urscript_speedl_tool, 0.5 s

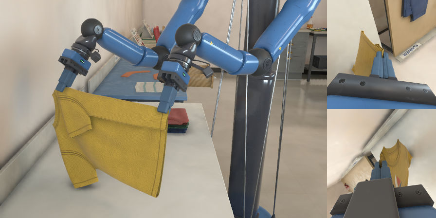R -326 290 1073, -39 81 -43, 41 58 71, 5. L 7 291 878, -29 82 -49, -41 -57 -71, 4. Base. Camera 605, 1 31 95, 100 -2 0

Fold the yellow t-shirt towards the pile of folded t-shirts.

speedl(in_tool([-0.001, 0.127, 0.010, 0.01, -0.04, 0.00]), a=5) # right
rq_move(255) # right
speedl(in_tool([-0.001, -0.127, 0.008, 0.00, 0.00, 0.00]), a=5) # left
rq_move(249) # left
set_base([0.000, 0.000, 0.000])
